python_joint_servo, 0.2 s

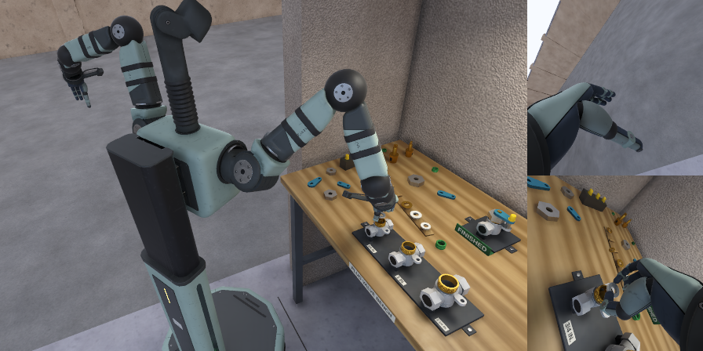R joints 151 31 -68 125 -54 1 -61, 326 -468 92, 5 3 -100, 100 1 5, 10, tips 15 24 91, 15 55 91, 5 38 53, -8 36 46. L joints 167 10 -115 111 -43 -23 -7, 75 629 320, 0 3 -100, -31 -95 -3, 81, tips 13 10 103, 18 -89 104, 3 -89 105, -11 -90 102. Torso joints 717. Base. Camera -465 -700 810, 62 53 -58, 61 -79 -7
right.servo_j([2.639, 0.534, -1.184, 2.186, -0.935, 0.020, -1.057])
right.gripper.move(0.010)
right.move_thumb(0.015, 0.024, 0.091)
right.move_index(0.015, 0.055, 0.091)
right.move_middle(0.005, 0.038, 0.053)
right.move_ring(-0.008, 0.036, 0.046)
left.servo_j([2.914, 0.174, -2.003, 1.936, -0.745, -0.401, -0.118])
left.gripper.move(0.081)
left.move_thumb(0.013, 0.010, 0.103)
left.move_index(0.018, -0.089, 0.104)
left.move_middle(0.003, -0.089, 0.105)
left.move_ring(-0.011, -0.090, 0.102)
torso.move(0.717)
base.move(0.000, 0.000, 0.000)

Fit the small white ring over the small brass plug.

right.servo_j([2.621, 0.556, -1.161, 2.171, -0.928, 0.037, -1.059])
right.gripper.move(0.000)
right.move_thumb(0.015, 0.030, 0.088)
right.move_index(0.016, 0.049, 0.089)
right.move_middle(0.005, 0.038, 0.054)
